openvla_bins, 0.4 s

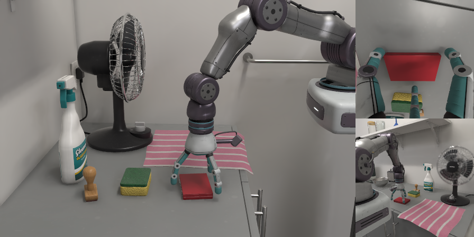R 56 148 1076, 1 95 32, -43 29 -86, 117, tips 0 -66 123, 56 33 123, -57 33 123. Camera 504, 0 -95 -31

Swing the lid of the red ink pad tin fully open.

129 131 130 128 128 128 251 128 128 128 128 128 128 128 128 128
